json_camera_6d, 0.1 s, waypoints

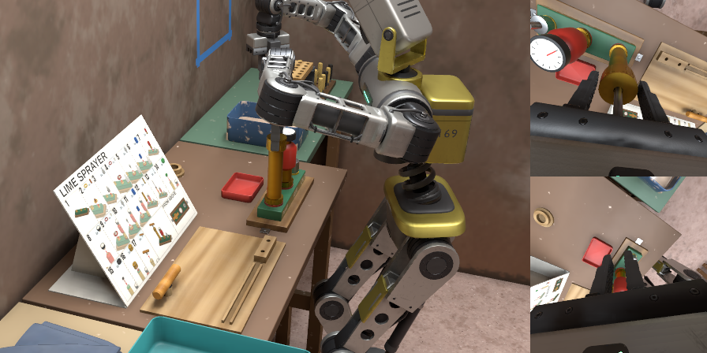R 4 -282 2080, -4 88 47, 89 -18 42, 18. L 29 -90 1859, -4 88 47, -15 46 -87, 57. Base. Camera 1021, 4 -88 -47
{"right": {"position": [0.004, -0.282, 2.080], "rotation": [-0.453, -0.433, 0.779, 0.891, -0.184, 0.416], "gripper": 0.018}, "left": {"position": [0.029, -0.090, 1.859], "rotation": [0.987, 0.103, -0.119, -0.154, 0.460, -0.875], "gripper": 0.057}, "base": [0.000, 0.000, 0.000]}

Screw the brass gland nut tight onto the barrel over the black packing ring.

{"right": {"position": [0.004, -0.281, 2.080], "rotation": [-0.454, -0.429, 0.781, 0.890, -0.187, 0.415], "gripper": 0.018}, "left": {"position": [0.029, -0.090, 1.859], "rotation": [0.998, 0.052, -0.021, -0.043, 0.469, -0.882], "gripper": 0.037}, "base": [0.000, 0.000, 0.000]}
